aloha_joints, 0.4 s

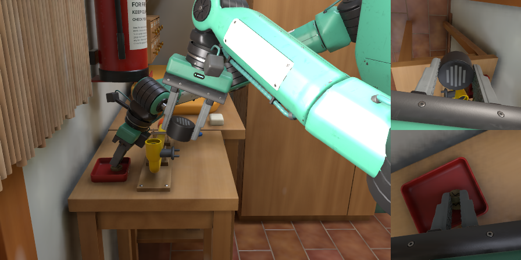R joints 57 31 -64 81 -146 80 69, 751 -241 31, 45 -20 -87, -40 -91 0, 13. L joints 70 23 -61 101 -120 100 139, 627 49 212, 30 -11 -95, 91 -27 32, 45. Torso joints 635. Base. Camera 732 661 428, -20 -92 -33, -98 21 1
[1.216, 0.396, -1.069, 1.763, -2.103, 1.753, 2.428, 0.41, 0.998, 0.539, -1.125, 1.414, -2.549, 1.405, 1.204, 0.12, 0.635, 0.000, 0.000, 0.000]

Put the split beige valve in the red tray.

[1.216, 0.395, -1.069, 1.761, -2.103, 1.752, 2.428, 0.32, 0.998, 0.538, -1.123, 1.407, -2.540, 1.403, 1.198, 0.33, 0.635, 0.000, 0.000, 0.000]
